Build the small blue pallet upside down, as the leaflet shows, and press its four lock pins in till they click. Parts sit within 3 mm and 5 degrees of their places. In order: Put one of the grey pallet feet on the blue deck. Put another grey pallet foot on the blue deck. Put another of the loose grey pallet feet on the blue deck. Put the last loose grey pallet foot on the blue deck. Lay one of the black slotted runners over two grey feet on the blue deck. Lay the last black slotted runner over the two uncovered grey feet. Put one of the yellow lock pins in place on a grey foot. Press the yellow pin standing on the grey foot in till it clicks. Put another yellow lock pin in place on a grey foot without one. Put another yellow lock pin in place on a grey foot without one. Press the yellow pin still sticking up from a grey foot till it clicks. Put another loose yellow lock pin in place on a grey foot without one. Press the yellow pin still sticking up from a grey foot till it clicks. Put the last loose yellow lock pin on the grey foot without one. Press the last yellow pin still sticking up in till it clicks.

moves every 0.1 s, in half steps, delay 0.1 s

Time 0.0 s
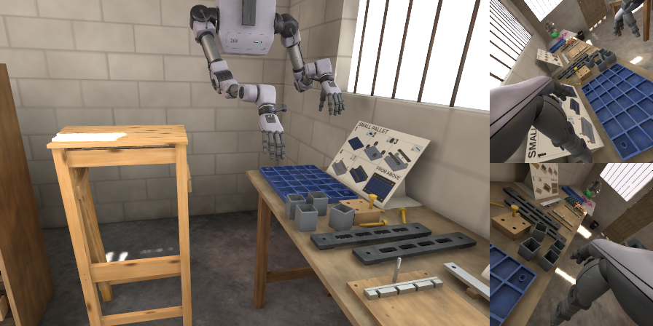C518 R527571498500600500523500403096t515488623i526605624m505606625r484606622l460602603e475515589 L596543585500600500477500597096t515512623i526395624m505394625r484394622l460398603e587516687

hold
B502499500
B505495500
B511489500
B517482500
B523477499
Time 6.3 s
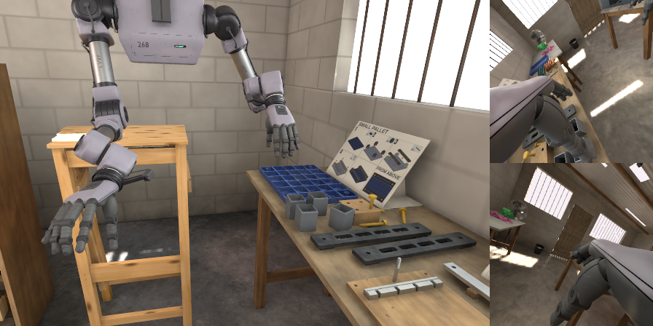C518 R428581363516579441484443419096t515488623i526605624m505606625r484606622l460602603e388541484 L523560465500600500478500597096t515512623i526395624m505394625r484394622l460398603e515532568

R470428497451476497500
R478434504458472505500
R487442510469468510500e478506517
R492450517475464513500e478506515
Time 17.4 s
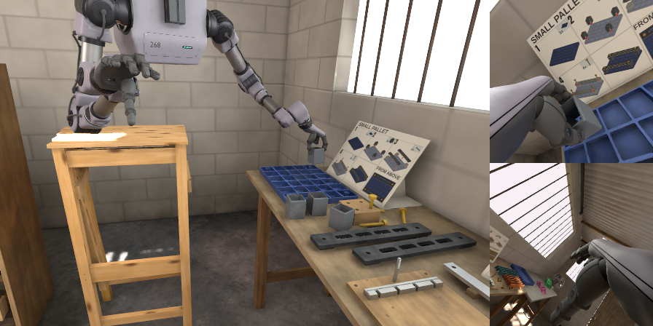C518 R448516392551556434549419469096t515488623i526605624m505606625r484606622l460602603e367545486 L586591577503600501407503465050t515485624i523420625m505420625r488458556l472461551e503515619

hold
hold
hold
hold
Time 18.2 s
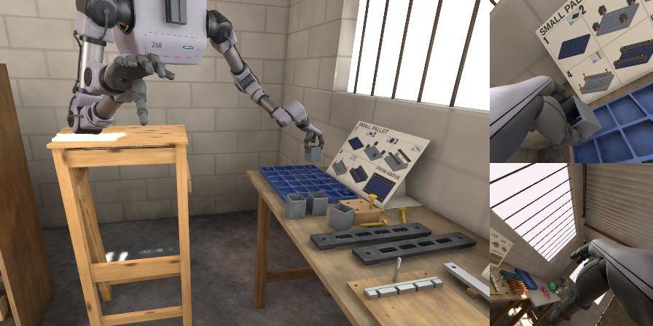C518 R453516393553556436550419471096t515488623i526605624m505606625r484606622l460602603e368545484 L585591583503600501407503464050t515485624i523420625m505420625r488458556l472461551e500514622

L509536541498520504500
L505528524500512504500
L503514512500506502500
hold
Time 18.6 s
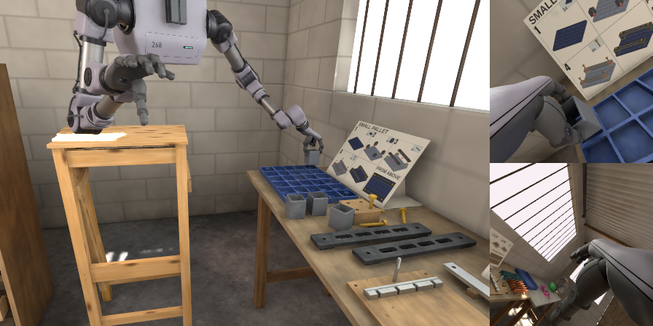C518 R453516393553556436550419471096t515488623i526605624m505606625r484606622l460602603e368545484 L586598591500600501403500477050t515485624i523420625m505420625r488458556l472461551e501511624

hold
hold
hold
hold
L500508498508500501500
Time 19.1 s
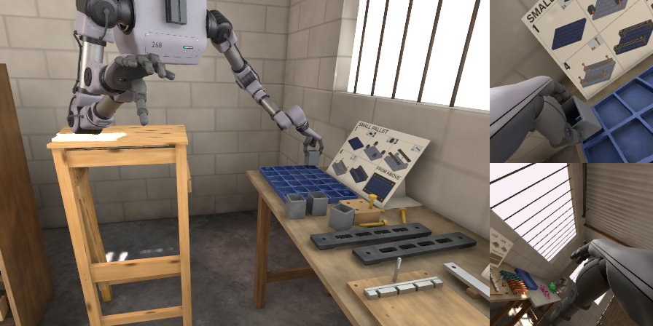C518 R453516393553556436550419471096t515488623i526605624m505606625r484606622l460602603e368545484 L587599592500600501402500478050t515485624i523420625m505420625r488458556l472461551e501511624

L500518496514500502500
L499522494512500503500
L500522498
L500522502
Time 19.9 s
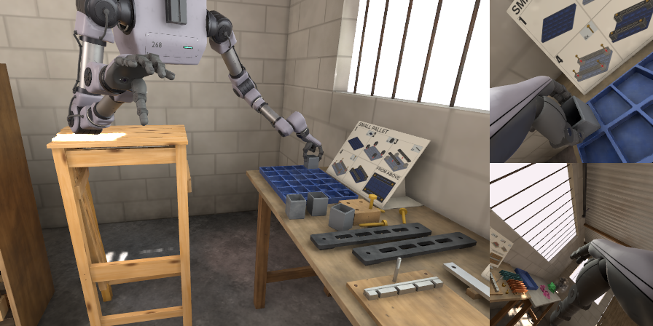C518 R453516393553556436550419471096t515488623i526605624m505606625r484606622l460602603e368545485 L587606592498600508402500478050t515485624i523420625m505420625r488458556l472461551e498521616

hold
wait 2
Lt502483497i499508499m500509498
L498500500t500501500i500501500m500501500
Li500499500m500499500
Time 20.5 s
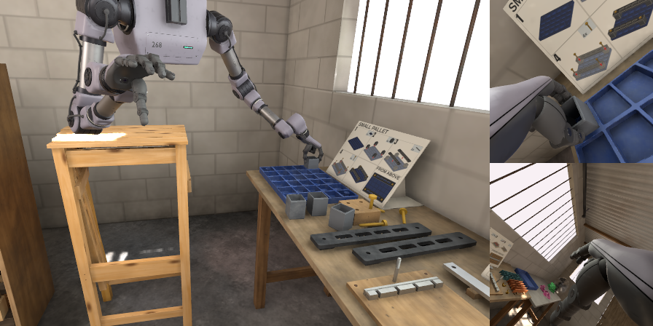C518 R453516393553556436550419470096t515488623i526605624m505606625r484606622l460602603e368545484 L587608592498600508402500478051t515486624i523420625m505420625r488458556l472461551e497523615

L500498500
L500498500t500499500i500499500m500499500
L500496500t500500499i500499500m500499500
Lt500504500i500495500m500495500
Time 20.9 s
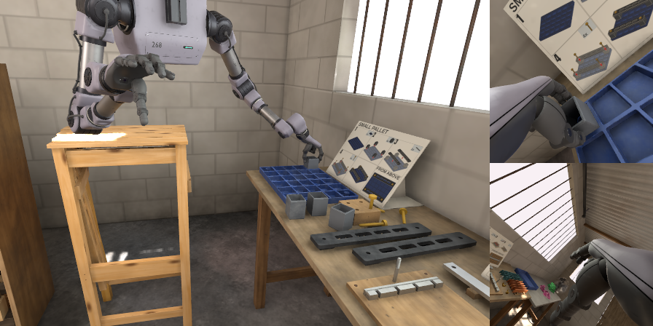C518 R453516393553556436550419471096t515488623i526605624m505606625r484606622l460602603e368545484 L587607592498600508402500478054t515488624i524419625m505418625r488458556l472461551e497522615

L500492500t500509500i501491500m500491500r500501505l500501504
L500474496500504500500t500510500i501490500m500490500r500502506
L499454488500508500500t500506500i501495500m500494500r500502507l500500506
L494442462500520502500t500502500i500499500m500499500r500501505l500501505
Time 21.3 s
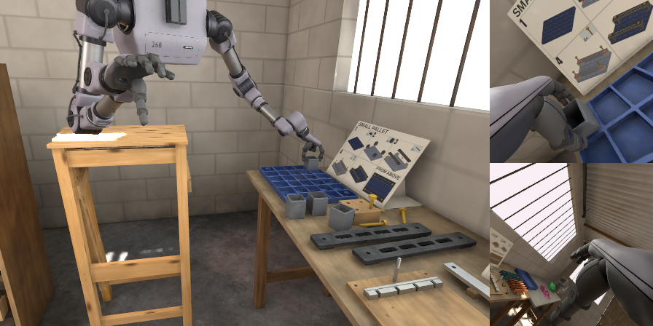C518 R453516393553556436550419471096t515488623i526605624m505606625r484606622l460602603e368545484 L587604591499600508402500480072t515497624i525409625m505409625r489460561l473462555e498520617

L486440433498534502500i500501500r500500504
L482450409498542502500t500499500
L481462400496544502500l500500501
L480474396496542502500
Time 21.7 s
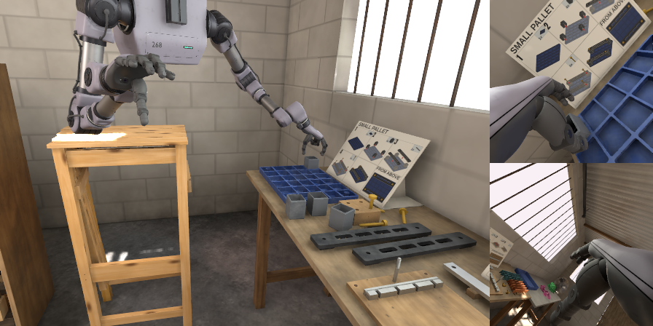C518 R453516393553556436550419470096t515488623i526605624m505606625r484606622l460602603e368545484 L584593577500600508400499503073t515497624i524409625m505409625r489460566l473463559e501513623

L480480396498542502500
L480486394498542502500
L479490390496544502500
L480494392496544502500
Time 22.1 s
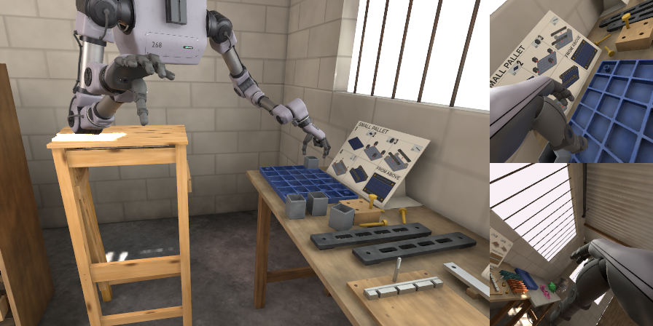C518 R453516393553556436550419470096t515488623i526605624m505606625r484606622l460602603e368545485 L580589555500600506406498533072t515497624i524409625m505409625r489460566l473462559e499520617

L480498392498544502500
L479500390498544502500
L482504393496544500500
L482506395496544500500
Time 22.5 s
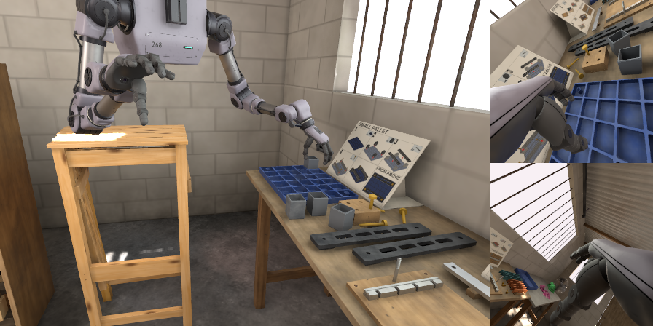C518 R453516393553556436550419471096t515488623i526605624m505606625r484606622l460602603e368545485 L576588532501600504420498561072t515497624i524409625m505409625r489460566l473462559e496532602

L480508392498544502500
L480510394498542502500
L480514396498542502500
L480518396498544502500
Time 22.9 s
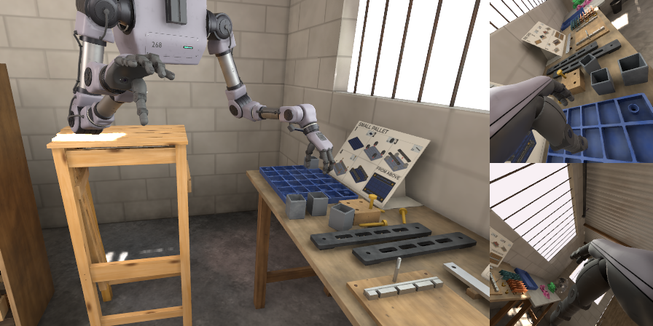C518 R453516393553556436550419471096t515488623i526605624m505606625r484606622l460602603e368545485 L572590510501600503443498582072t515497624i524409625m505409625r489460566l473462559e495541582

L480520396498544500500
L483522399496542500500
L483526403496538502500
L487522421498532502500
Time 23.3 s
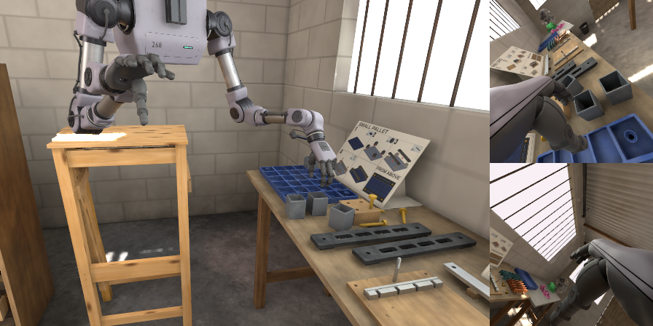C518 R453516393553556436550419470096t515488623i526605624m505606625r484606622l460602603e368545485 L568595489500600500471500596072t515497624i524409625m505409625r489460566l473462559e497543561

L490518445500524500500
L493512473
L497504492498504500500
hold
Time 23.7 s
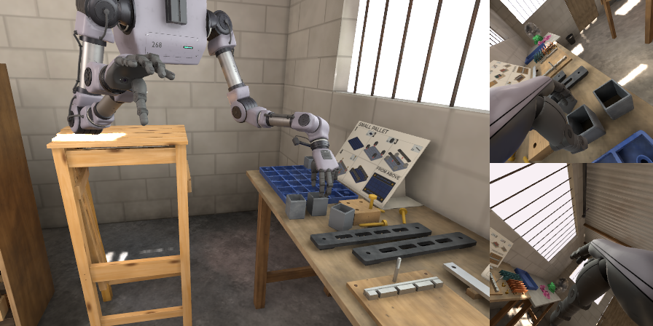C518 R453516393553556436550419471096t515488623i526605624m505606625r484606622l460602603e368545485 L566598478500600500484500599072t515497624i524409625m505409625r489460566l473462559e499541549

hold
L500522500
L500544500
L500550500
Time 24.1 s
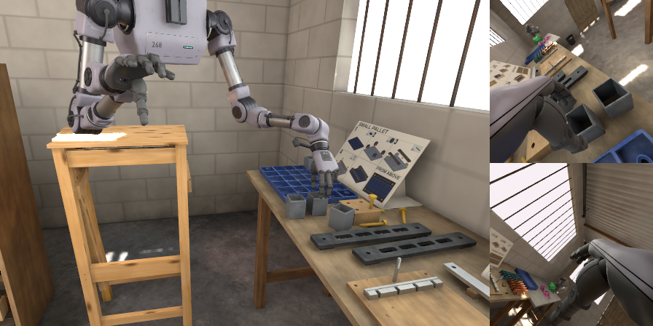C518 R453516393553556436550419471096t515488623i526605624m505606625r484606622l460602603e368545484 L566601479500600500485500599072t515497624i524409625m505409625r489460566l473462559e500541549

L502544500
L500526500
L500512502
hold
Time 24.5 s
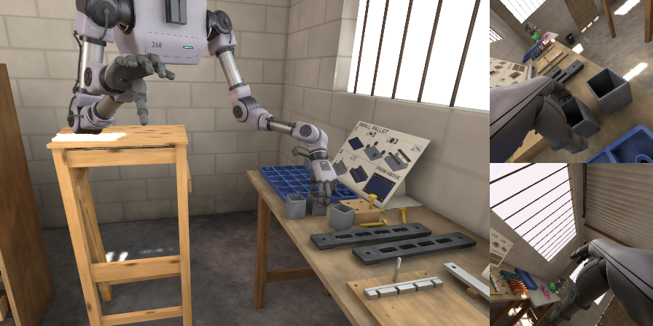C518 R453516393553556436550419471096t515488623i526605624m505606625r484606622l460602603e368545484 L566608479500600499485501599072t515497624i524409625m505409625r489460566l473462559e501540547

hold
Lt500497500i500502500m500502500
Lt500494500i500505500m500505500
Lm500505500
Lt500495500i500505500m500505500
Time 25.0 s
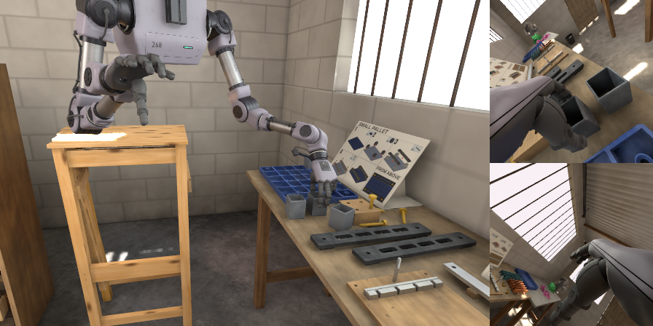C518 R453516393553556436550419471096t515488623i526605624m505606625r484606622l460602603e368545484 L566608479500600499484501599066t515493624i524413625m505412625r489460566l473462559e501540547

Lt500495500i500505500m500505500
Lt500495500i500505500m500505500
Lt500496500i500505500m500505500
Lt500496500i500505500m500505500
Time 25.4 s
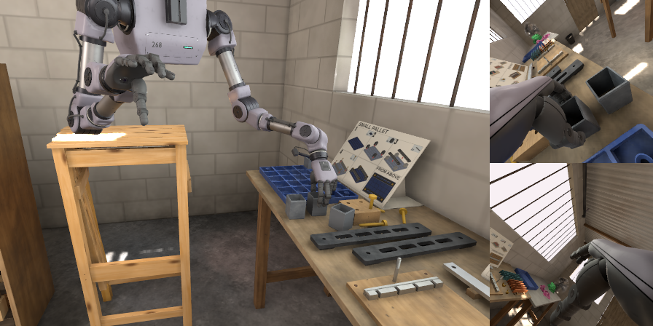C518 R453516393553556436550419471096t515488623i526605624m505606625r484606622l460602603e368545484 L566608479500600499484501599055t515488624i524418625m505418625r489460566l473462559e501540547

Lt501500500i500501500m500501500
Lt501488499i500505500m500505499r500500499l500500499
L500496500t502475496i499510499m500510498r500500497l500500497
L498474500t502467493i499515498m500514496
L498446502500498500500m500515496r500500497
L491418509500496500500t502468492i499518497m500517495r500500497l500500498
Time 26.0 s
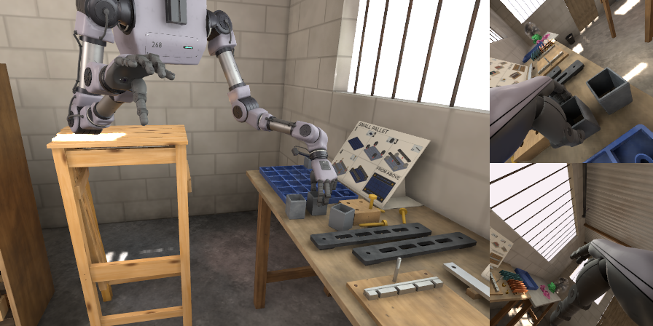C518 R453516393553556436550419471096t515488623i526605624m505606625r484606622l460602603e368545484 L566607479500600499485501599050t515485624i524420626m505420625r489460563l473462557e500540547

L482406520500496500500l500500498
L462420541502496500500t503468492r500500497l500500498
L446450560502496502500m500517496r500499497l500500498
L437500570500496502500
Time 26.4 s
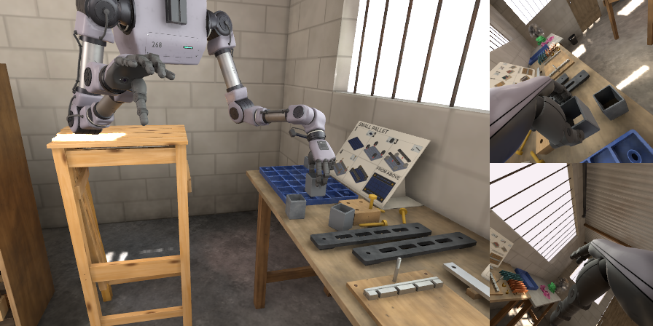C518 R453516393553556436550419471096t515488623i526605624m505606625r484606622l460602603e368545484 L562589483501600500482501598050t514485624i523420625m505420625r489460560l473462555e495543556

L441542567500496502500t504468492r500499498l500499498
L454560552500496502500
L470554534r500499498l500499498
L484534518
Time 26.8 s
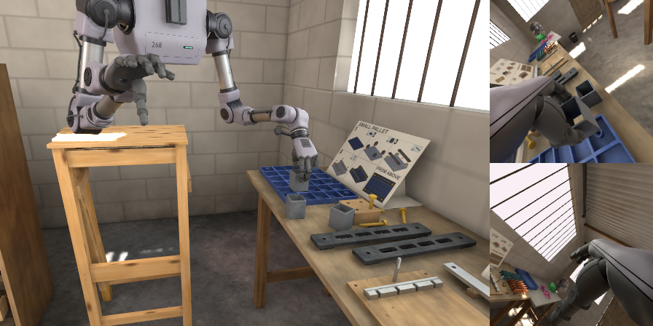C518 R453516393553556436550419470096t515488623i526605624m505606625r484606622l460602603e368545484 L551594496500600500479500598050t514485624i523420625m505420625r488459558l473461553e485545570

L493516509
Lr500499499l500499499
hold
hold
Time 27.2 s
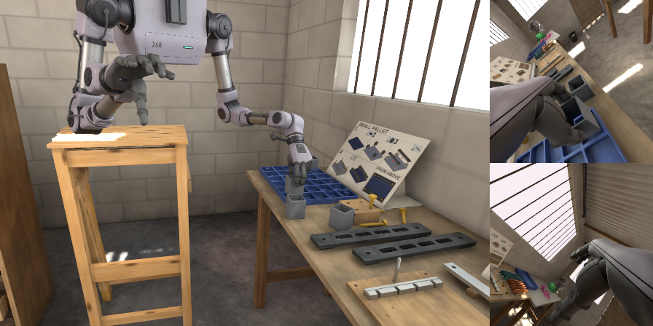C518 R453516393553556436550419471096t515488623i526605624m505606625r484606622l460602603e368545484 L548599498500600500478500598050t515485624i523420625m505420625r488458556l472461551e483545573

L500508500500498502500
L502518502500498504500
L500522500
L502520500
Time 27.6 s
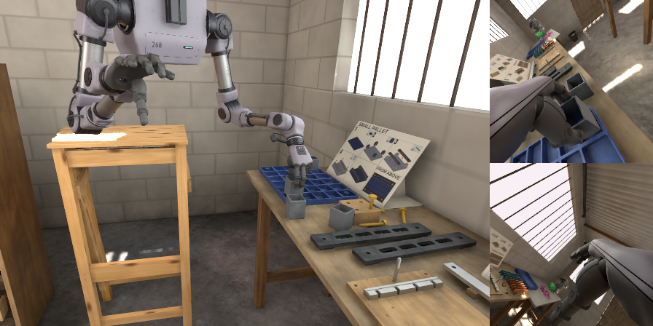C518 R453516393553556436550419471096t515488623i526605624m505606625r484606622l460602603e368545484 L549601499498600500478499597050t515485624i523420625m505420625r488457555l472460551e483545572

L500522500
L500522500
L500522500
L500520500
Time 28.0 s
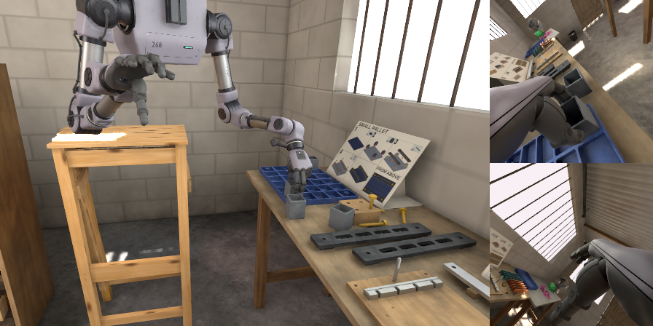C518 R453516393553556436550419470096t515488623i526605624m505606625r484606622l460602603e368545484 L549606499498600500478500597050t515485624i523420625m505420625r488457555l472460551e483546571

L500514500
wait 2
Lt503475495i499513498m500512497
L498500500t501491499i500504499m500504499
Lt500501500i500499500m500499500
L500498500
Li500499500m500499500
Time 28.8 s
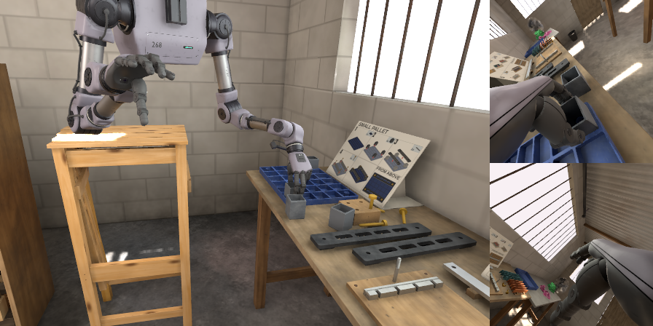C518 R453516393553556436550419470096t515488623i526605624m505606625r484606622l460602603e368545484 L549607499498600500478500597052t515487624i524420625m505419625r488457555l472460551e483546571

L500496500t500501500
Lt500502500i500497500m500497500
L500492500t500507500i501494500m500493500r500501503l500501502
L500474498t500509500i501491500m500491500r500502506l500501504
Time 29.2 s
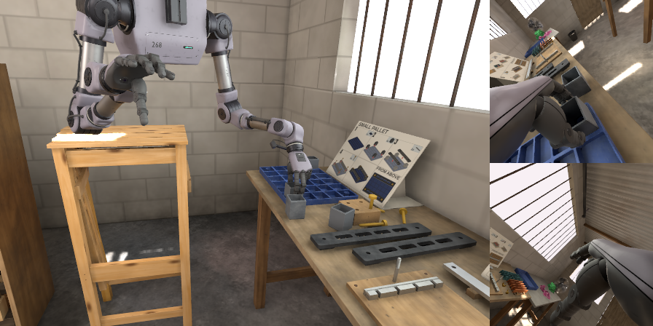C518 R453516393553556436550419471096t515488623i526605624m505606625r484606622l460602603e368545484 L549607499498600500478500597056t515489624i524418625m505418625r488457555l472460551e483546571

L499452492500502500500r500502508l500501505
L496440466500506500500t500504500i500497500m500497500r500502506l500501505
L493442434500508498500t500501500r500501505l500501504
L489466405500508498500l500501503
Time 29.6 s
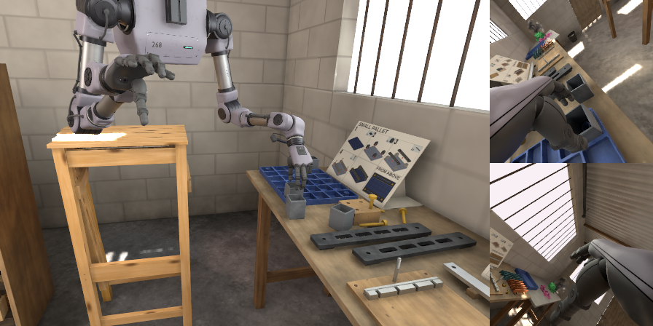C518 R453516393553556436550419470096t515488623i526605624m505606625r484606622l460602603e368545484 L548599496499600500479500598073t515497625i524410625m505409625r489459563l473462556e483546570

L488494397500510498500l500500502
L489516407500510498500
L492522428l500500501
L494518462500504500500
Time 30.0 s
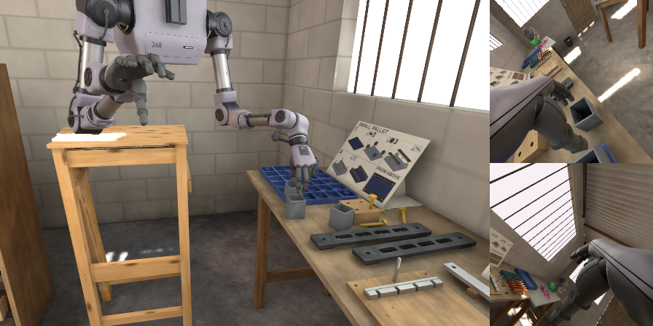C518 R453516393553556436550419471096t515488623i526605624m505606625r484606622l460602603e368545485 L546596476500600500486500599073t515497625i524410625m505409625r489460566l473462559e482546550

hold
hold
hold
L500516500
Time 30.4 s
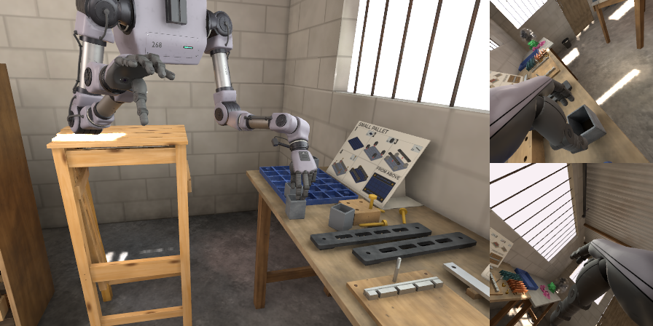C518 R453516393553556436550419470096t515488623i526605624m505606625r484606622l460602603e368545485 L546598472500600500488500599073t515497625i524410625m505409625r489460566l473462559e482545545

L500530500500498498500
L500536502
L500534502
L502532500
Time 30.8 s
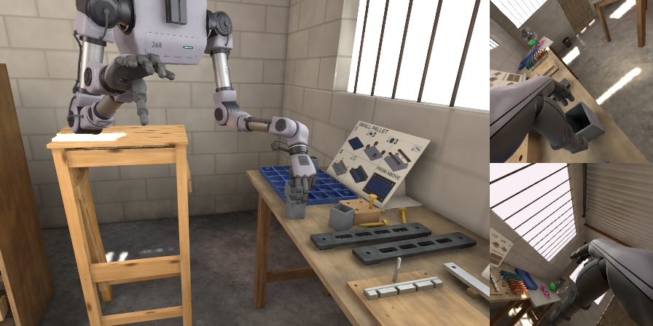C518 R453516393553556436550419471096t515488623i526605624m505606625r484606622l460602603e368545484 L546603472500600500487500599073t515497625i524410625m505409625r489460566l473462559e482545545

L500528500
L500518500
hold
hold
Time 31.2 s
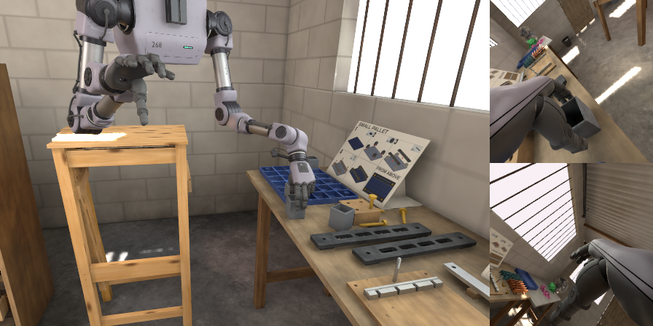C518 R453516393553556436550419471096t515488623i526605624m505606625r484606622l460602603e368545484 L546608472500600500487500599073t515497625i524410625m505409625r489460566l473462559e483545545

L500500500
Lt500499500i500502500m500502500
Lt500496500i500505500m500505500
hold
Lt500496500i500505500m500505500
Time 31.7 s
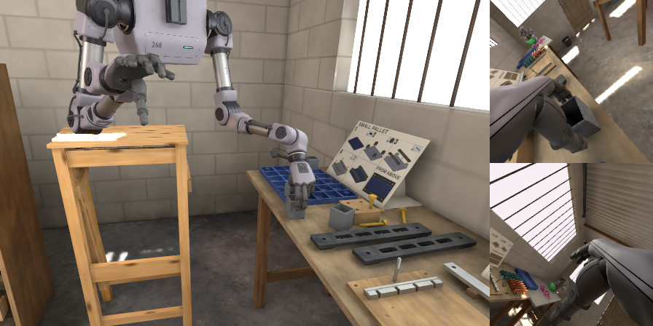C518 R453516393553556436550419471096t515488623i526605624m505606625r484606622l460602603e368545484 L546609472501600500487500599068t515495625i524413625m505412625r489460566l473462559e483545545

Lt500496500i500505500m500505500
Lt500496500i500505500m500505500
Lt500496500i500505500m500505500
Lt500496500i500505500m500505500
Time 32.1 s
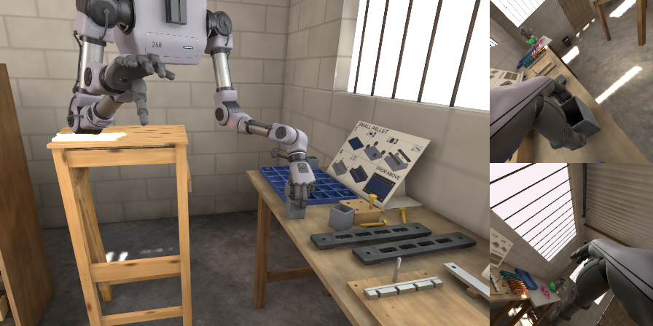C518 R453516393553556436550419471096t515488623i526605624m505606625r484606622l460602603e368545484 L546609472501600500487500599057t515491625i524419625m505418625r489460566l473462559e483545545

Lt500496500i500505500m500505500
Lt500501500i500501500m500502500
Lt501488499i500504500m500504499r500500499l500500499
Lt502476496i499510498m500510497r500500497l500500497
Lt503466493i499515497m500514496
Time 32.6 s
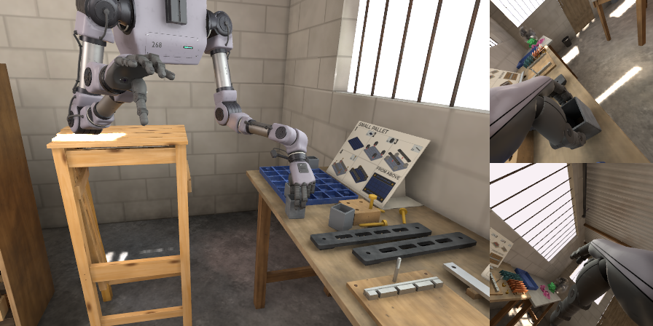C518 R453516393553556436550419471096t515488623i526605624m505606625r484606622l460602603e368545484 L546609472501600500487500599052t515489624i523422625m505422625r489460565l473462559e483545545

Lm500515496r500500497
L500494500t502467493i499518497m500517496r500500497l500500498
L500472502500496500500l500500498
L499444506500488500500m500517495r500500497l500500498
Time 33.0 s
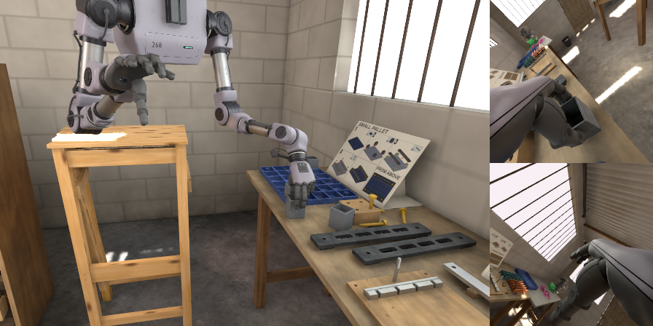C518 R453516393553556436550419471096t515488623i526605624m505606625r484606622l460602603e368545484 L546608472501600500487500599050t514487624i523422625m505422625r489460561l473462556e483545545

L496418519500476500500r500499497l500500498
L494404533500464500500
L492404551500458502500t504466492r500499498l500499498
L490412570500456502500
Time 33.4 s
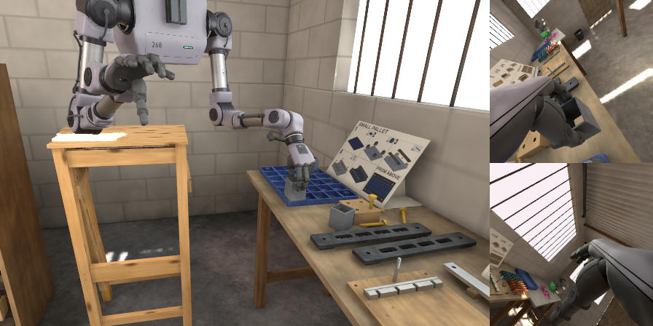C518 R453516393553556436550419471096t515488623i526605624m505606625r484606622l460602603e368545484 L545590477501600499467501595050t514488624i523423625m505422625r488459558l473462554e476546548

L490434586500456500500r500499498l500499498
L487454600500456500500
L484478610502456500500
L485494614502456502500r500499499l500499499
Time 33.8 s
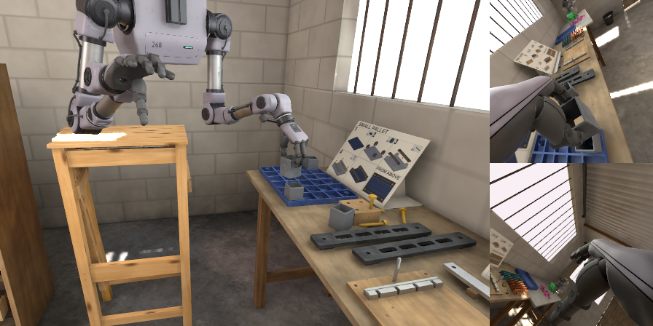C518 R453516393553556436550419471096t515488623i526605624m505606625r484606622l460602603e368545484 L542578495501600499440501580050t514488624i523423625m505422625r488458556l473461552e467547560

L485508612500456502500
L484518610500458500500
L484526608500458500500
L484532610502456500500
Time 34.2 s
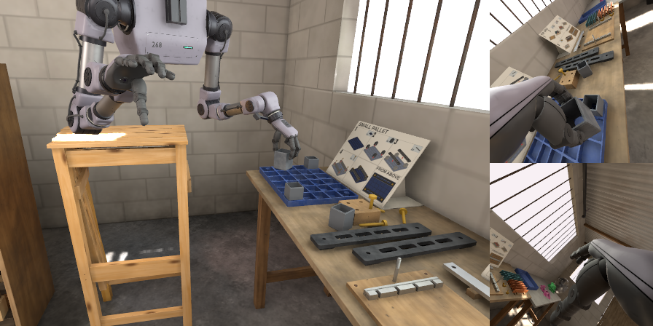C518 R453516393553556436550419471096t515488623i526605624m505606625r484606622l460602603e368545484 L539580518500600499418501558050t514488624i523423625m505422625r488457555l472460551e459544581

L486534610502456500500
L486538608500456500500
L486540606500456500500
L486540606500456500500
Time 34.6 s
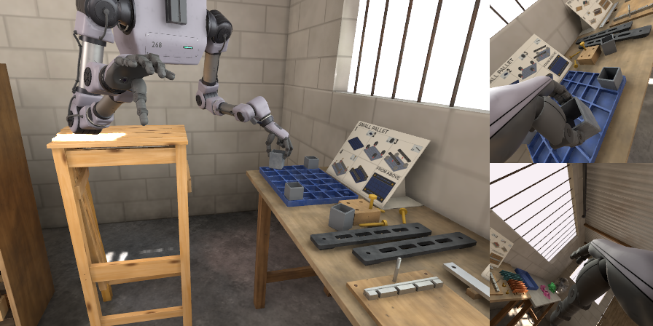C518 R453516393553556436550419471096t515488623i526605624m505606625r484606622l460602603e368545484 L536587541500600499404500529050t514488624i523423625m505422625r488457555l472460551e454535603

L486538604500456498500
L484540608502456500500
L484536606502456500500
L485528602500458500500
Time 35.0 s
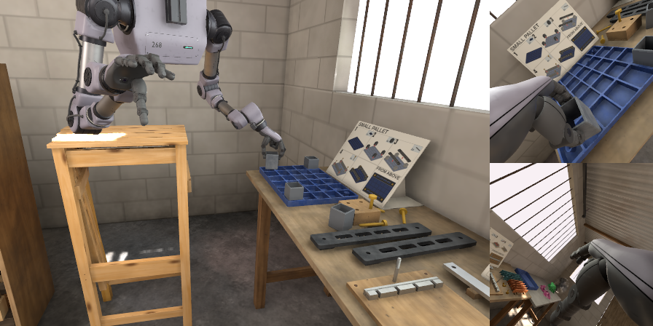C518 R453516393553556436550419471096t515488623i526605624m505606625r484606622l460602603e368545484 L533595563500600500400500499050t514488624i523423625m505422625r488457555l472460551e453524618

L489518580500468498500
L494508555500478500500
L497504528500488500500
L500502514500494500500
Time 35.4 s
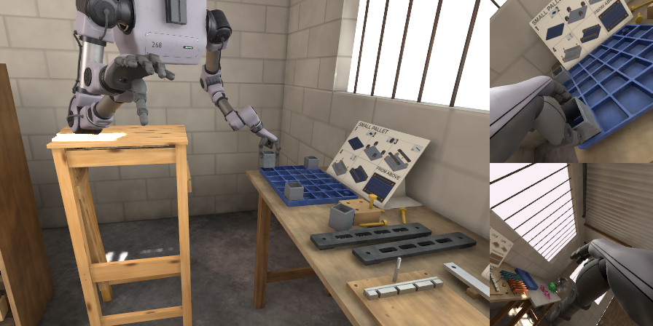C518 R453516393553556436550419471096t515488623i526605624m505606625r484606622l460602603e368545484 L531598578500600500402500478050t514488624i523423625m505422625r488457555l472460551e455516627

hold
hold
L500498500502500500500
hold
hold
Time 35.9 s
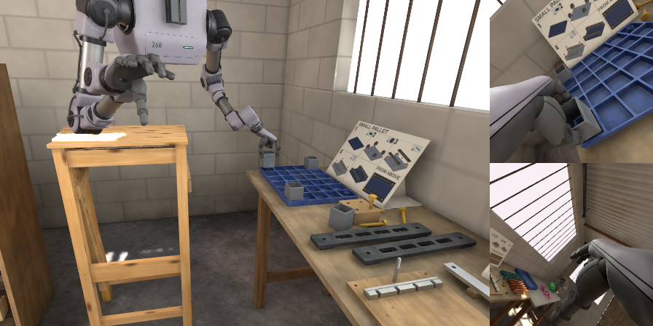C518 R453516393553556436550419471096t515488623i526605624m505606625r484606622l460602603e368545484 L530599579500600500403500477050t514488624i523423625m505422625r488457555l472460551e456515628

L502508500
L504518500498500502500
L502524500
L500522500t505466492l500499500
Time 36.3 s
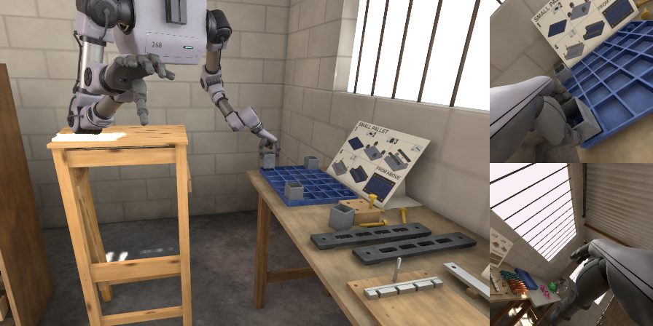C518 R453516393553556436550419471096t515488623i526605624m505606625r484606622l460602603e368545484 L531600579500600500403500477050t514488624i523423625m505422625r488457555l472460551e456516627

L500522500
L500522500
L498524500
L498522498
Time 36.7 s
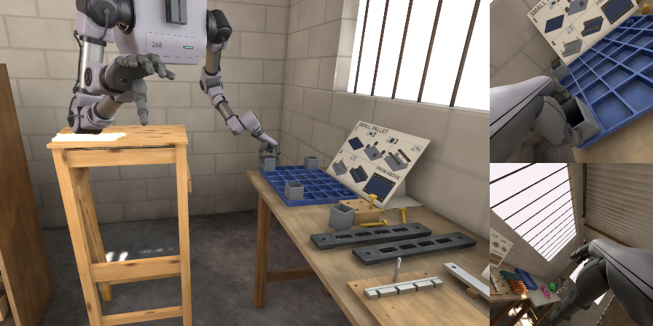C518 R453516393553556436550419471096t515488623i526605624m505606625r484606622l460602603e368545485 L531605579500600500403500477050t515487624i523423625m505422625r488457555l472459551e455518624

L498514500
hold
hold
Lt503475495i499513498m500512497
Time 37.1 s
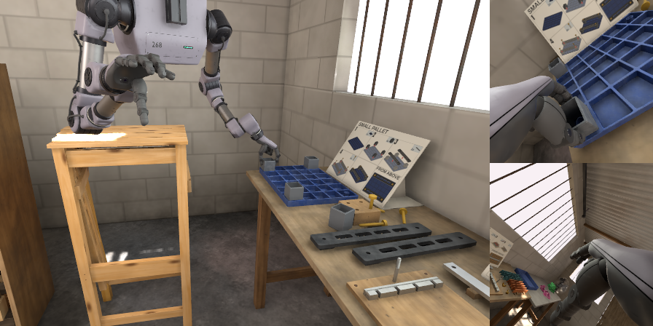C518 R453516393553556436550419470096t515488623i526605624m505606625r484606622l460602603e368545485 L531608579500600500403500477050t515487624i523423625m505422625r488457555l472459551e454520622

L498500498t501491499i500504499m500504499
L498498498t500501500i500499500m500499500
hold
L500496500t500501500
Lt500501500i500499500m500499500
L500496500t500503500i500498500m500498500
